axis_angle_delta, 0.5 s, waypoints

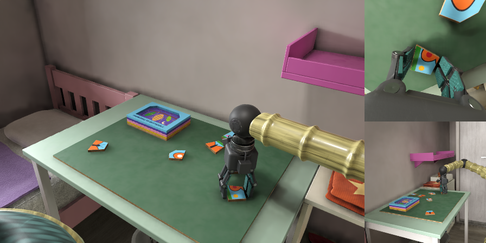R 532 -420 31, -1 0 -100, 7 -100 0, 64. Camera -114 -228 619, 87 -4 -49, -3 -100 2

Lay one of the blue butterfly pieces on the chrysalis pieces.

position: 0.0 0.0 -0.1; rotation: 0.21 -0.02 -0.98 0.3; gripper: 5.0
